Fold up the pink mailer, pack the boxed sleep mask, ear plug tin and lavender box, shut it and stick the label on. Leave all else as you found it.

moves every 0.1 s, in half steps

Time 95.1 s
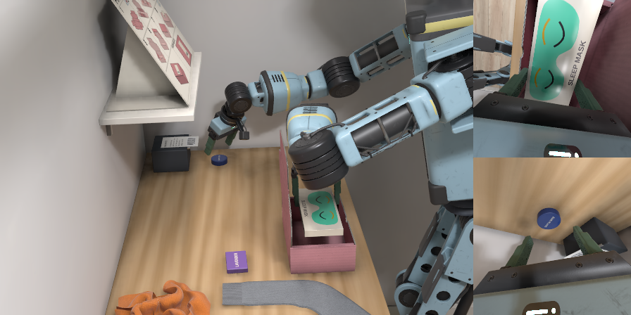C526 R475723722467588533429500429081e570667714 L540711608501598478400501498089e534650544

hold
hold
hold
L497522502
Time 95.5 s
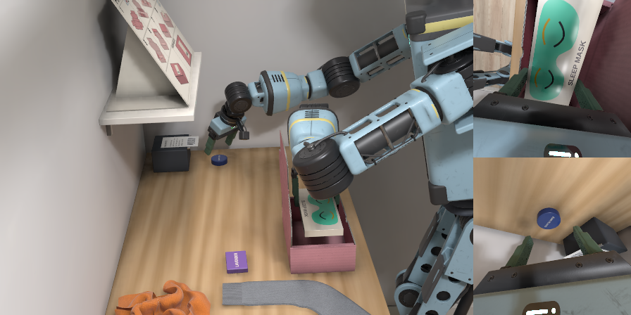C526 R475723722467588533429500429081e570667715 L540711608501597478400500498089e536653543

L495546504
L498560504
L500562500
L500560500
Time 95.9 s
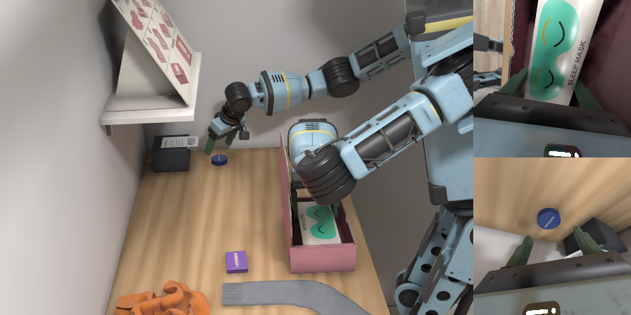C526 R475723722467588533429500429081e570667714 L539721608501597478400501498089e538658545

L501554502
L501540502
L500528500
L499514498
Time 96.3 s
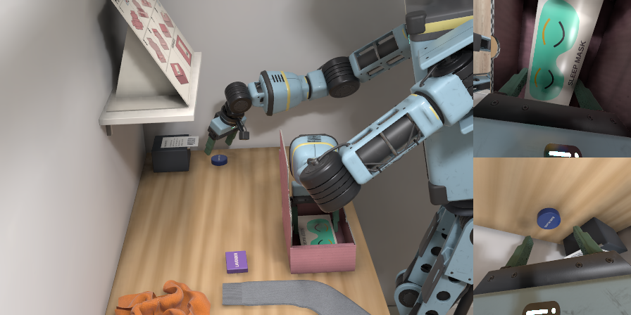C526 R475723722467588533429500429081e570667714 L539733608501597478400500498089e540662546

L502504499
hold
hold
R501522502 L500500500500500500510
R505542504 L500496500
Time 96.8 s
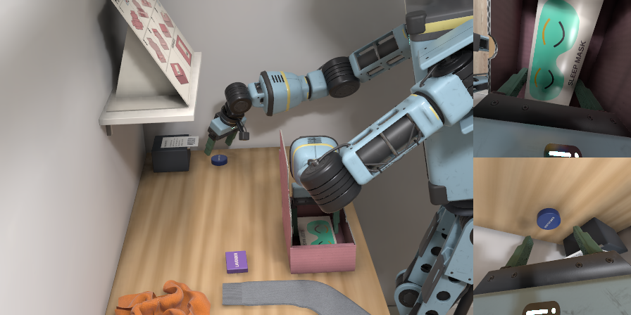C526 R475725722467588533429500429081e570667714 L539733608501597478400500498098e540662546

R505548504 L500474500
R501540502 L500446500
R500522500 L502418496503498500500
L506406488508498497500
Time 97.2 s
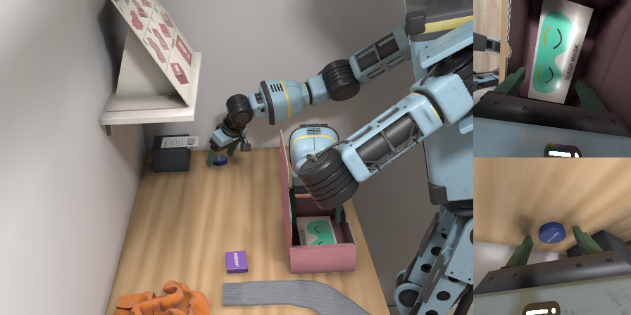C526 R476733722467588533429500429081e569668711 L539722608501598479400500498099e538658544

R500500500 L524426459522500483500
L541458428538500473500
L545478407544498471500
L540486398543498474500
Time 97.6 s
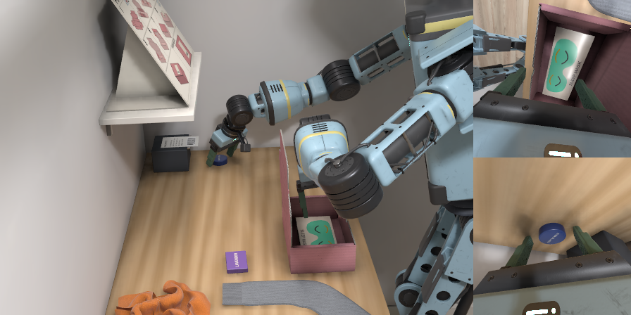C526 R476733722467588533429500429081e569668711 L545711597513599498401513499099e549650517

L531484393535496480500
L521480390526494485500
L510478389521492488500
L497478388519492493500
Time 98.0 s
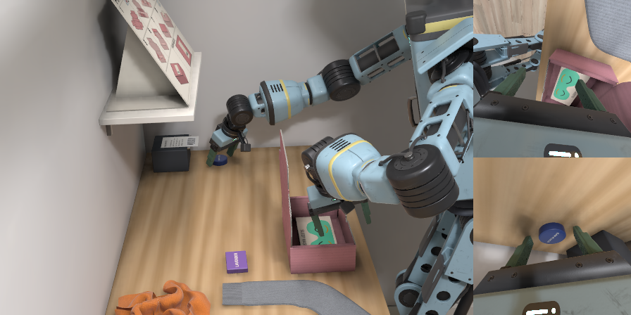C526 R476733722467588533429500429081e569668711 L552706571526593526404527500099e573633492

L475484393519492498500
L450492402520492503500
L424502418518494507500
L403512433519494511500
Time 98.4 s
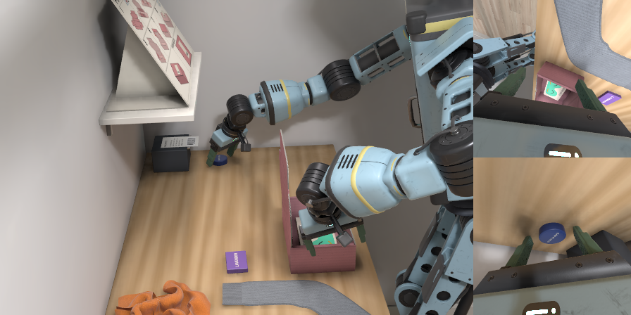C526 R476733722467588533429500429081e569668711 L545704551524589539404526498099e586622487

L390518453517494515500
L386522470513494517500
L383526489513496517500
L385532508511496517500e437548533
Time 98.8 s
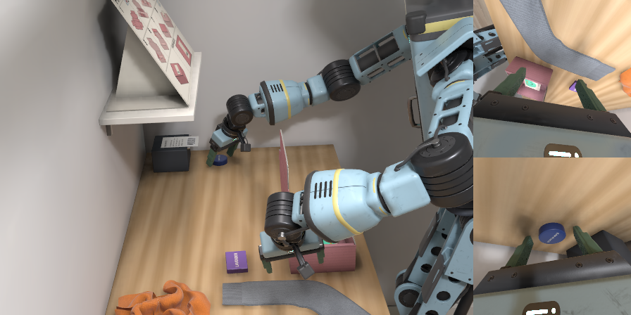C526 R476733722467588533429500429081e569668711 L517709541510585552401514497099e577630490

L395534541505496516500e433546541
L410534570501496514500e434546546
L434536594496498511500
L454536607492500506500
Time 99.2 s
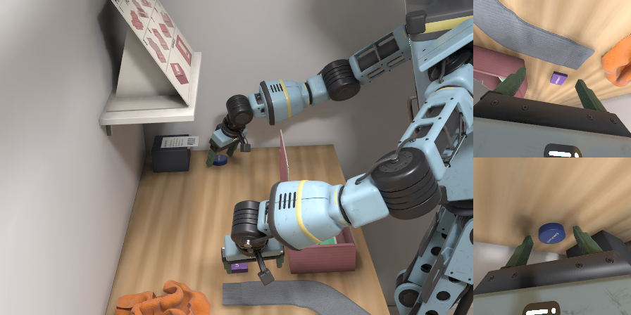C526 R476733722467588533429500429081e569668711 L499715551501584554400505494099e563640499

L464528614492500506500
L472528610491500505500
L478526596491500505500
L481518573494500505500e463514547
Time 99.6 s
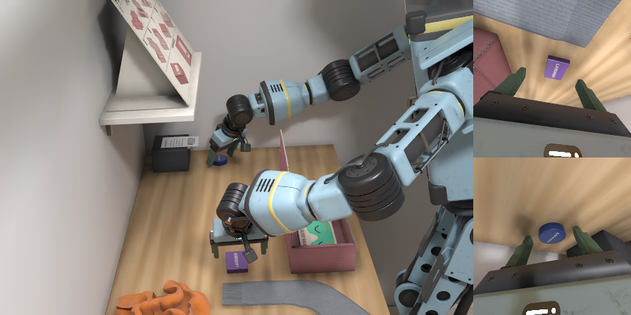C526 R476733722467588533429500429081e569668711 L490722577498588548400501494099e552647512

L491510540
hold
hold
L500500500
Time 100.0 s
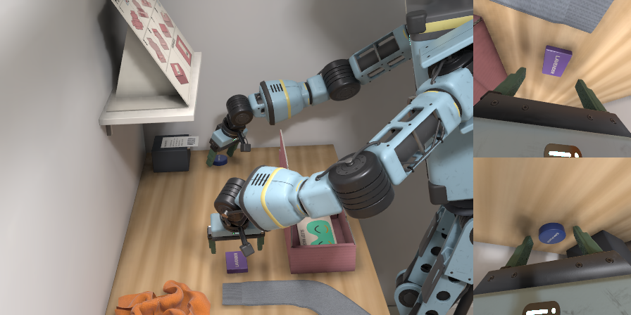C526 R476733722467588533429500429081e569668711 L489724582497588547400500494099e549647515

hold
hold
hold
hold
R500500500500500500497 L500500500500500500497
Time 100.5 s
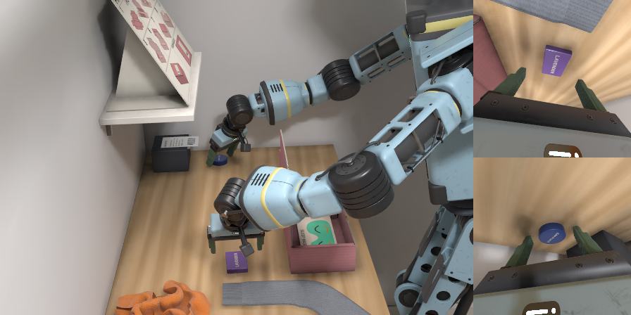C526 R476733722467588533429500429081e569668711 L489724582497588547400500494099e549648515

hold
R500500500500500500497 L500500500500500500497
hold
R500500500500500500497 L500500500500500500497
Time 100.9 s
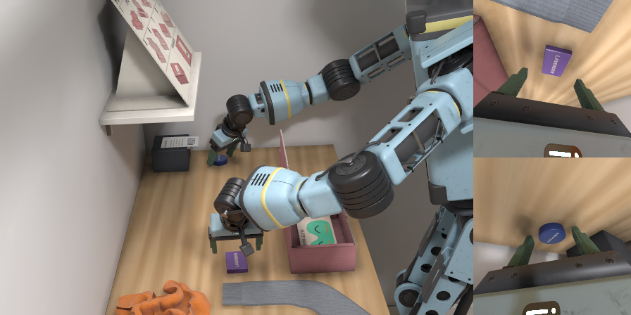C526 R476733722467588533429500429076e569668711 L489724582497588547400500494093e549648515

hold
R500500500500500500497 L500500500500500500497
hold
R500500500500500500497 L500500500500500500497
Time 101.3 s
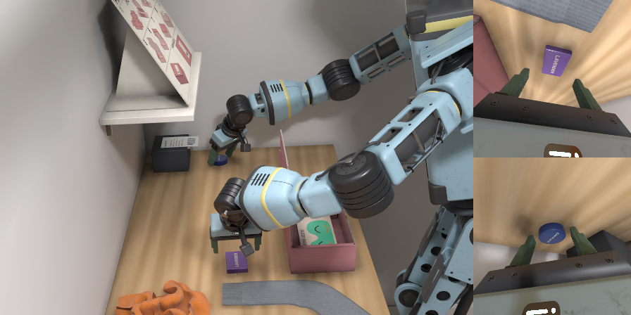C526 R476733722467588533429500429070e569668711 L489724582497588547400500494087e549648515

hold
R500500500500500500497 L500500500500500500497
hold
R500500500500500500497 L500500500500500500497
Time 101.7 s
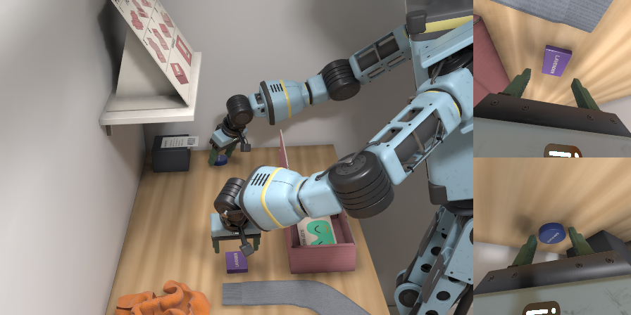C526 R476733722467588533429500429064e569668711 L489724582497588547400500494081e549648515

hold
R500500500500500500497
hold
R500500500500500500497
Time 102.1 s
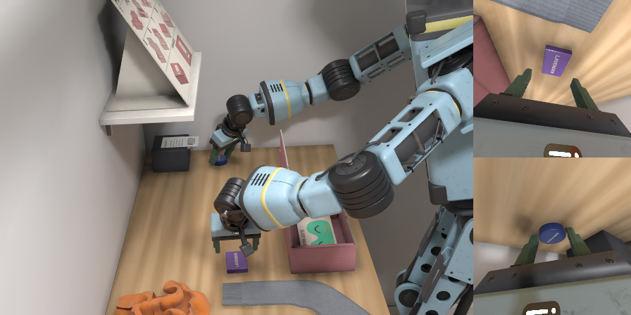C526 R476733722467588533429500429058e569668711 L489724582497588547400500494078e549648515

hold
R500500500500500500497
hold
R500500500500500500497
hold
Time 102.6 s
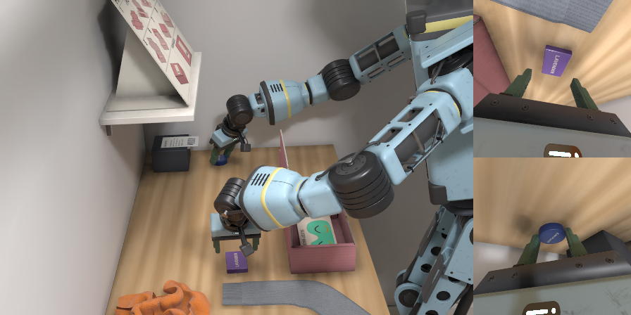C526 R476733722467588533429500429050e569668711 L489724582497588547400500494078e549648515

hold
hold
R502486499 L500512503
R502460496 L498530504
R509450473497496500500 L498540504
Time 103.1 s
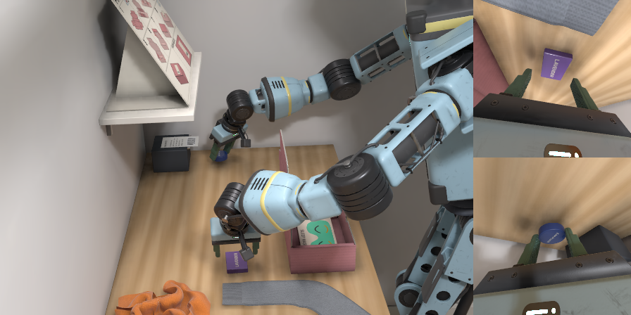C526 R476727721466588533430500429050e570668713 L489728582497588547400500494078e549649516

R524456433496492501500 L497540502
R538466402496490501500 L500532500
R544472387494486499500
R552478387493484501500e526530495
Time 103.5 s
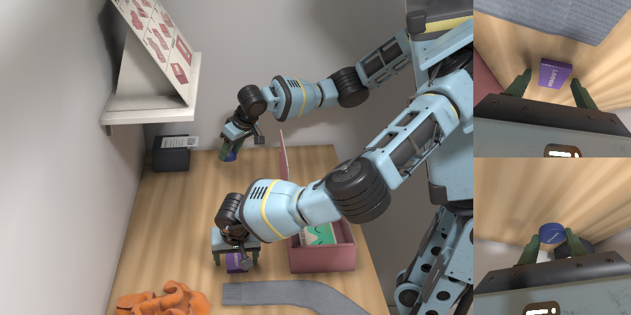C526 R485720700463589526437496423050e576675714 L488733582497588547400500494078e549653519

R562484391493484501500 L500500500
R574490397496482501500
R582492404497480500500
R590496410497478500500
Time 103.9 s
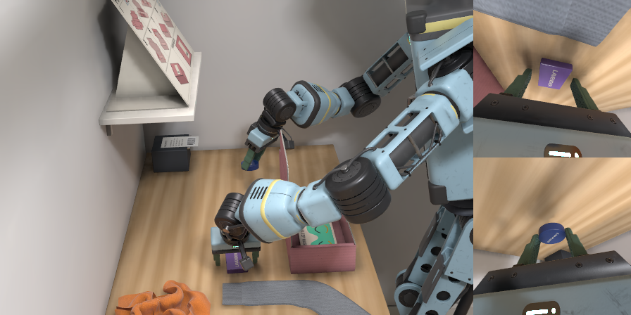C526 R502717678460590518448493415050e584683713 L488733582497588547400500494078e549653519

R594498415497478502500e545532503
R596498415497476502500e541528501
R594494412497474502500e537526492
R583486408497472502500e527520482
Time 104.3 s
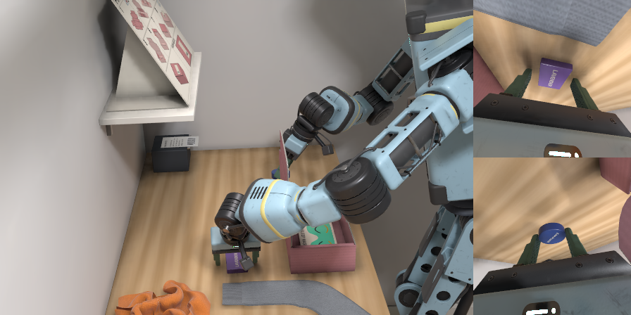C526 R523716660455589508465490407050e594689713 L488733583497588547400500494078e549653519

R571478399495470504500e514516472
R554470390494468505500e497508460
R538462382494468505500e480502447
R527466381499470506500
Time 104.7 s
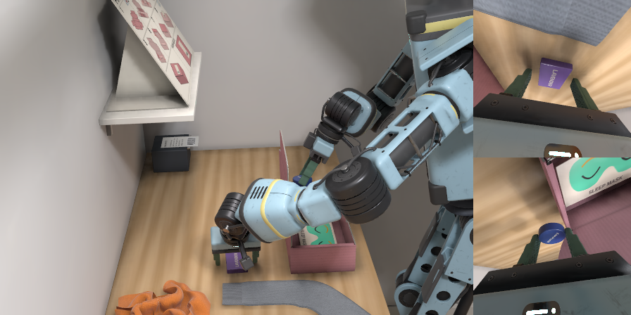C526 R534709635451587493489486402050e594691704 L488733583497588547400500494078e549653519

R525486379508474501500
R527504391516480498500
R524518413519488498500
R516520445516494498500
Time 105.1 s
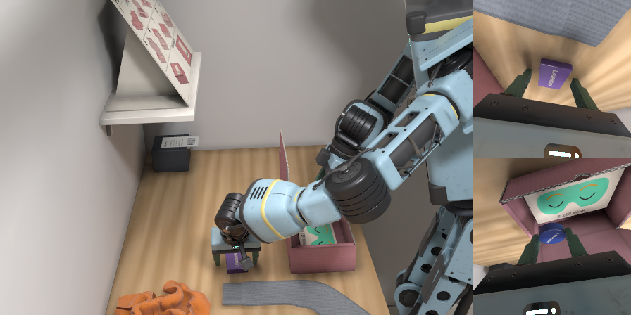C526 R540711614453588498501498400050e589689685 L488733582497588547400500494078e549653519

R507510477
hold
hold
hold
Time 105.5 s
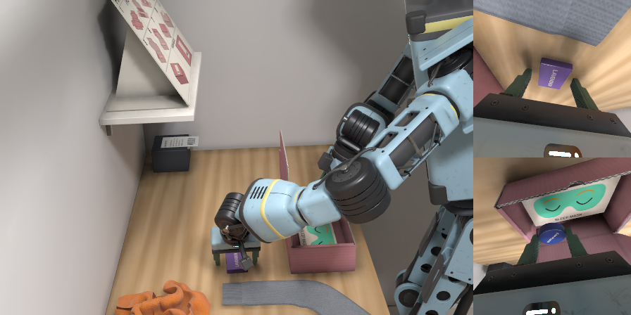C526 R540711612453588499502500400050e588689682 L488733583497588547400500494078e549653519

hold
R500526500e501502507
R500552500
R500562500
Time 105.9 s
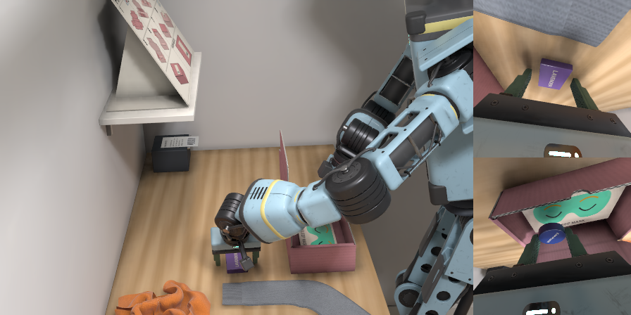C526 R540719612453588499502500400050e589690683 L488733583497588547400500494078e549653519

R500558500
R500546500
R500532500
R500514500
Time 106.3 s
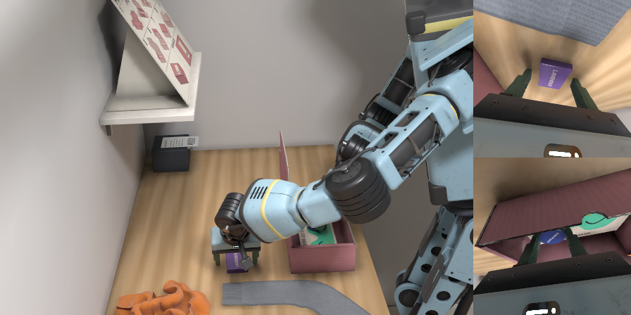C526 R540728612453588499502500400050e592692684 L488733582497588547400500494078e549653519

R500504500
hold
hold
R500500500500500500520 L500500500500500500497
hold
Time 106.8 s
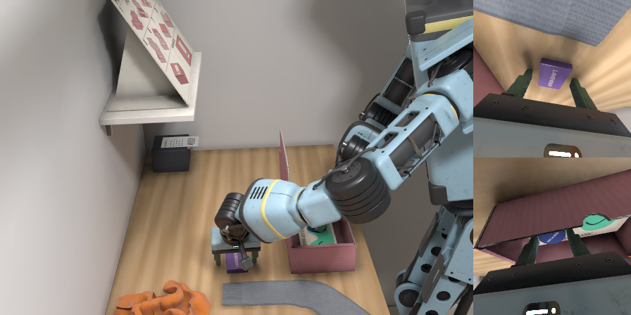C526 R540728612453588499502500400063e593692684 L488733582497588547400500494075e549653519

L500500500500500500497
hold
L500500500500500500497
hold
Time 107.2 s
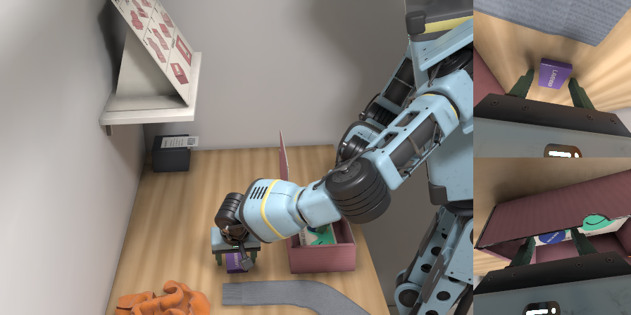C526 R540728612453588499502500400070e593692684 L488733582497588547400500494068e549653519

L500500500500500500497
hold
L500500500500500500497
hold
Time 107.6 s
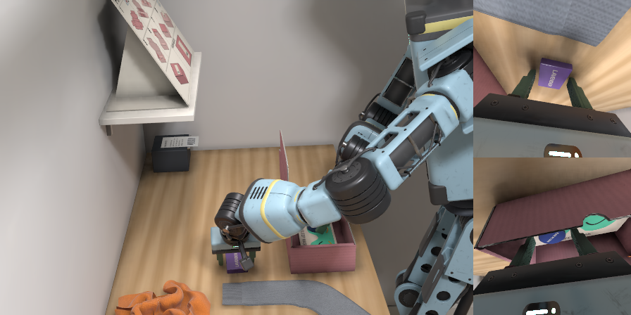C526 R540728612453588499502500400070e593692684 L488733582497588547400500494062e549653519

L500500500500500500497
hold
L500500500500500500497
hold
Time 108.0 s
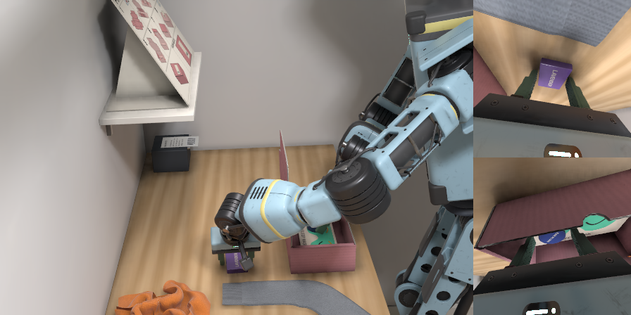C526 R540728612453588499502500400070e593692684 L488733582497588547400500494056e549653519

L500500500500500500497
hold
L500500500500500500497
hold
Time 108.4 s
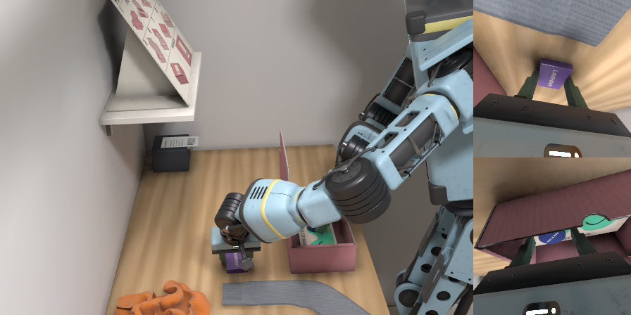C526 R540728612453588499502500400070e593692684 L488733582497588547400500494050e549653519

L500500500500500500497
hold
R500496500 L500496500
R500472500 L502476499
R501442502 L503454490500500500497
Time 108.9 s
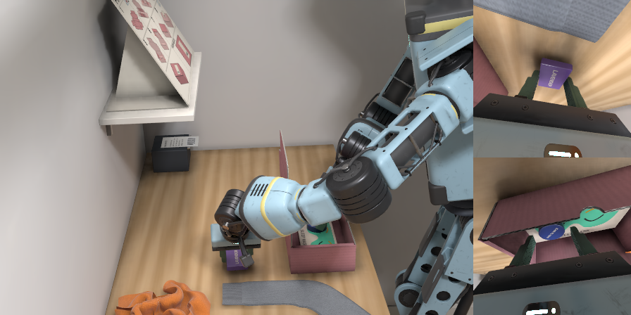C526 R540724612453588499502499400070e592691684 L489729582497588547400500494049e549652518

R501416512e476484501 L517448459502500499500
R502406529e473482514 L534456426
R504424568e485492547 L543466406502500496500
R504452600e502500577 L549472399
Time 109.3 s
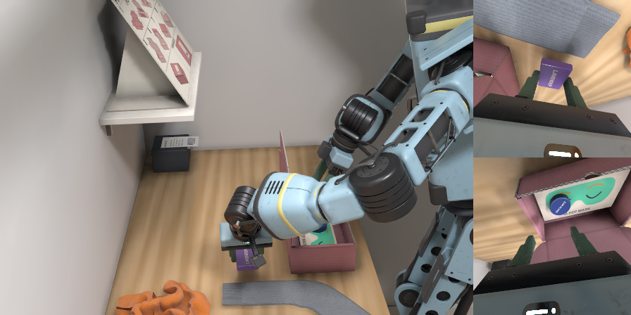C526 R541707619453588498502499400070e588689688 L495721568498588548400501494049e557644506

R504470603e508502582 L552472397502502496500
R504476583 L553470398505502496500
R502488549 L564472403
L574472415502500496500
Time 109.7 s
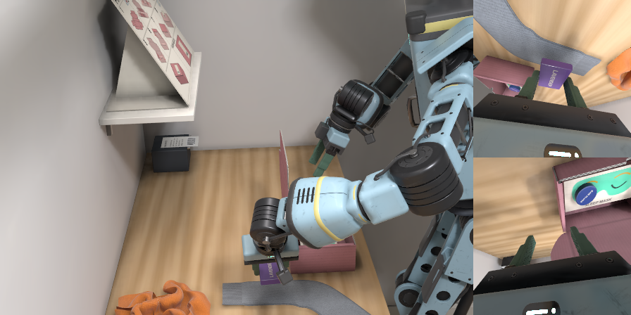C526 R541702637453588498502499400070e589689702 L508715547500587550400503495049e572634493

L590474443502500496500
L604478475503502498500
L608482515
L601484549502502499500
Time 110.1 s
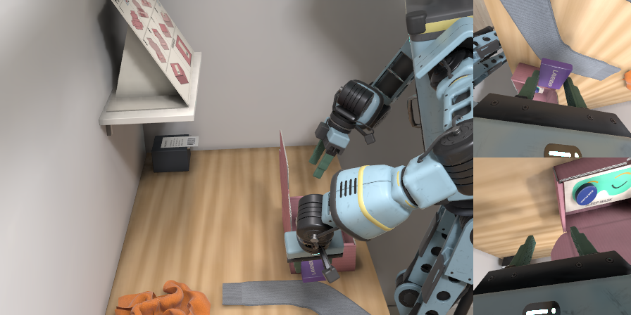C526 R541702637453588499502499400070e589689702 L532709542502586551400504496049e587621486

L580482574503502498500
L558480592503504498500
L529488606500504500500
L505498615498502501500
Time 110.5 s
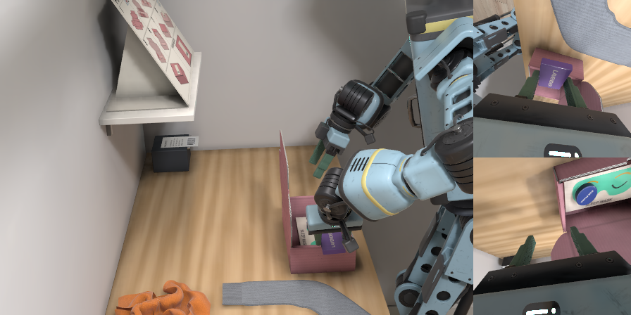C526 R541702637453588499502500400070e589689702 L542707564503586551400505498049e588620486

L495512618496502505500
L494522613495500506500e425574538
L496522596495500506500
L496516574495500506500
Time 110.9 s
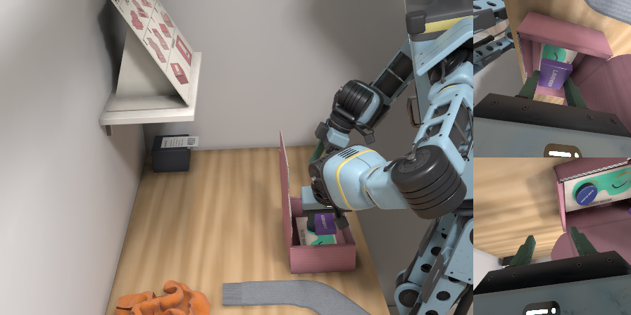C526 R541702637453588499502500400070e589689702 L541710584500587548400501499049e573636493

L501510540
hold
L499500498
hold
